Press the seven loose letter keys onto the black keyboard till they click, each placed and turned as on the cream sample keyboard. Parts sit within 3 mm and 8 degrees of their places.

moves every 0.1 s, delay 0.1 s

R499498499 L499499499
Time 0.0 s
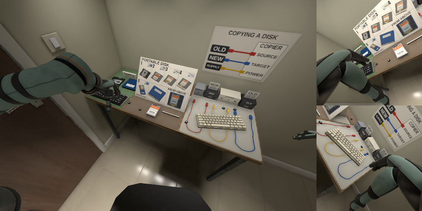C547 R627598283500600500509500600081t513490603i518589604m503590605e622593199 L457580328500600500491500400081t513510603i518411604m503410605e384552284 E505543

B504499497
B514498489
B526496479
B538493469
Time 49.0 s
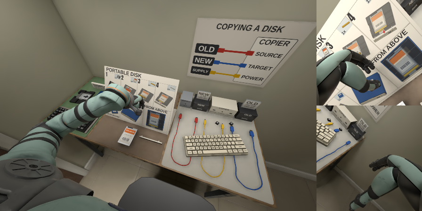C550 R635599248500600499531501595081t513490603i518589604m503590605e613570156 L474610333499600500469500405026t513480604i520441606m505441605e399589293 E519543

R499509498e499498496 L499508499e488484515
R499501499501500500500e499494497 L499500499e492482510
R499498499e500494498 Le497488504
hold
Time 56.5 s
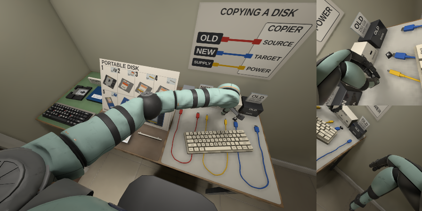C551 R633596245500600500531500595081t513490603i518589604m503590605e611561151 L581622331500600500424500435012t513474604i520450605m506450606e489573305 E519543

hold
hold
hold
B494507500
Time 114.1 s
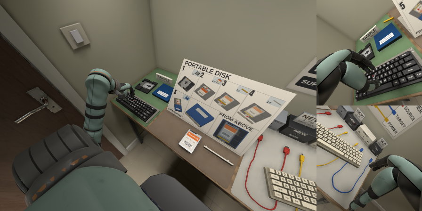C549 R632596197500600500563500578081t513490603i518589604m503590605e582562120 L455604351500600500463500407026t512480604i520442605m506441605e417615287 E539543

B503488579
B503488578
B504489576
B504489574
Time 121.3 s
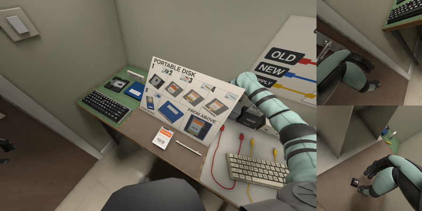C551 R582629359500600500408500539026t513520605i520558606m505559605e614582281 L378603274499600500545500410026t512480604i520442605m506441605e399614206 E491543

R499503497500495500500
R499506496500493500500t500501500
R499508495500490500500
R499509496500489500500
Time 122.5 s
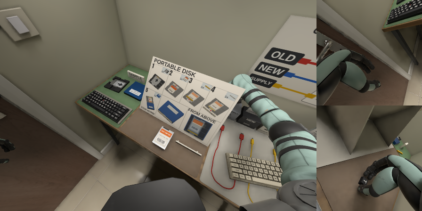C551 R582635358500600500401500517022t514522605i520557605m505557605e609585285 L378603274499600500545500410026t512480604i520442605m506441605e399614206 E491543

R501500499t499505500i500495500m500495500
R501499499t499506500i500494500m500495500
Rt499506500i499493500m500495500
Rt500506500i500493500m500495500
Rt500501499m500499499
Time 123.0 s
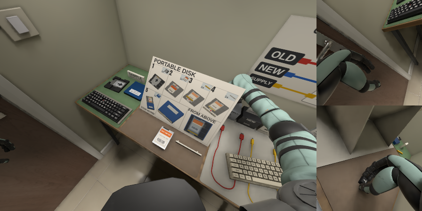C551 R582635357500600500401500517014t513526605i520552606m505552606e609584285 L378603274499600500545500410026t512480604i520442605m506441605e399614206 E491543

Rt500506498i499496498m500498499
Rt501508497m500498498
Rt501509498i499496498m500497499
R500499498 L502499500
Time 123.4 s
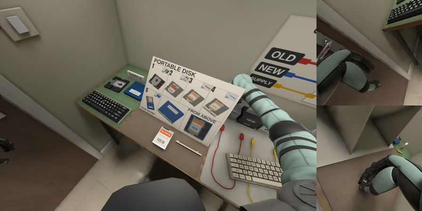C551 R582635357500600500401500517012t513526605i520550606m506551605e609584284 L378603274499600500545500410026t512480604i520442605m506441605e399614206 E491543

R501496497500502500500 L507500503
R503492495500504500500 L514500508500501500500
R505487492501507500500 L524501514500503500500
R507482488501509500500 L533503519500505500500e505505516
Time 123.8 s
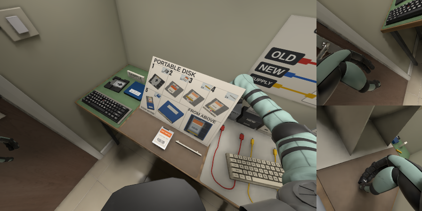C551 R582633356500600500402500520011t513527605i521550606m506551605e611584282 L381603276499600500544500410026t512480604i520442605m506441605e399614206 E491543

R511476483500512500500 L542505525501507500500e509507524
R513473478500516501500 L548506529501509499500e510507528
R513474474500516501500 L551506531500509499500e511506532
R513476472499515501500 L551506531500509499500e515506534
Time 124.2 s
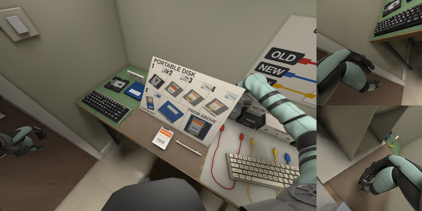C551 R587624349501600501408500539011t513527605i521550606m506551605e622579271 L399606287499600500535500406026t512480604i520442605m506441605e402616216 E491543

R512481472499512501500 L550507530500509499500e519507533
R510486473500510500500 L547509528501508499500e521507529
R509490474500508500500 L536513522501507499500e518506516
R507493475499506501500 L524517514501506499500
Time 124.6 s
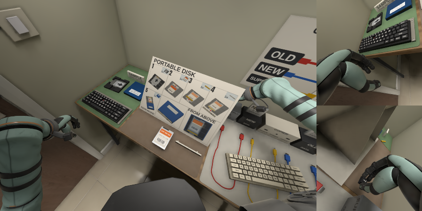C551 R592616337501600501417500556011t513527605i521550606m506551605e632568256 L421610301499600500523500403026t512480604i520442605m506441605e409619230 E491543

R505494475499505501500 L512516507501504499500
R504495475500504500500 L502512502
R503497475500503500500 L499506499500501500500
R502498473499503500500 L499501499500501500500
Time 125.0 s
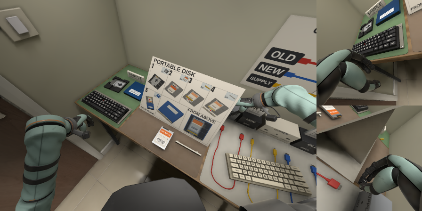C551 R595614325500600501422500563011t513527605i521550606m506551605e636562242 L428618305500600500517500401026t512480604i520442605m506441605e412620229 E491543

R500499470
R498500465t502507498m499496498
R495501458
R491502453
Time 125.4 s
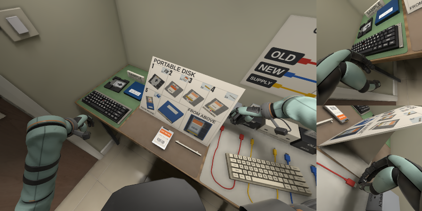C551 R595614314500600501424500565011t513527605i521550606m506551605e636562231 L428618305500600500516500401026t512480604i520442605m506441605e412620229 E491543

R487502451500497500500
R484503452499495500500
R485503459499495500500i498495499m500500501 L499499499
R487502468499496500500
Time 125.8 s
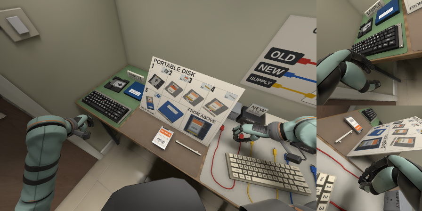C551 R589616291501600501421500562009t513528604i521551606m505548604e633564208 L428618306500600500516500401026t512480604i520442605m506441605e412620229 E491543

R491501479
R495500488499498501500
Rt501505499i499494498m500501500
Rt501504499
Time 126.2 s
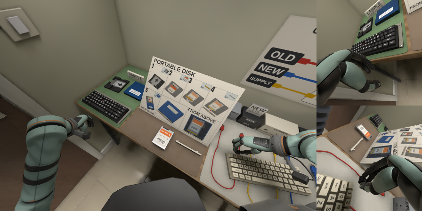C551 R586617283500600500419500559009t513528604i520551606m505548605e631564204 L428618306500600500516500401026t512480604i520442605m506441605e412620229 E491543

R499499499
hold
Rt502505499
hold
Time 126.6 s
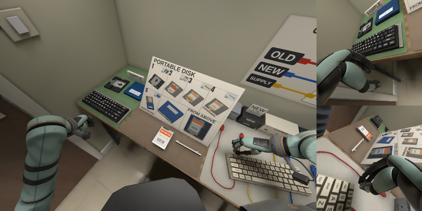C551 R586617283500600500419500559009t513528605i520550606m505548604e631564204 L428618306500600500516500401026t512480604i520442605m506441605e412620229 E491543

hold
L500498498
hold
hold
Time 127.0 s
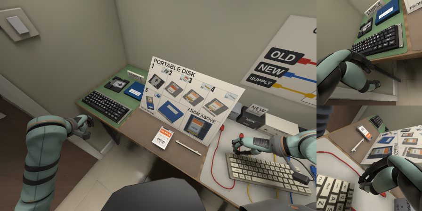C551 R586617283500600500419500559009t513528605i520550606m505548604e631564204 L428618305500600500516500401026t512480604i520442605m506441605e412620229 E491543

hold
B501503501
B503514501
B507528500
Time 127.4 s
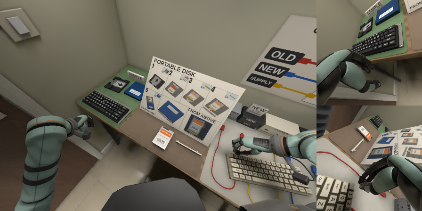C551 R585617283499600500419499559009t513528605i520550606m505548604e629564204 L427617305499600500516500401026t512480604i520442605m506441605e409620229 E491543

B510540499
B512549500
B513554500
B513554500
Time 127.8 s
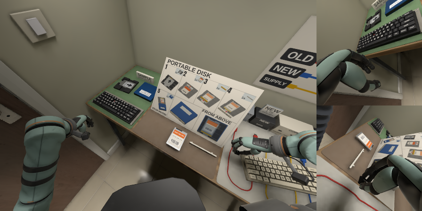C551 R586617283500600500419500559009t513528605i520550606m505548604e631564204 L427618305500600500516500401026t512480604i520442605m506441605e412620228 E491543

B512549500
B510541500
B507529500
B503514500
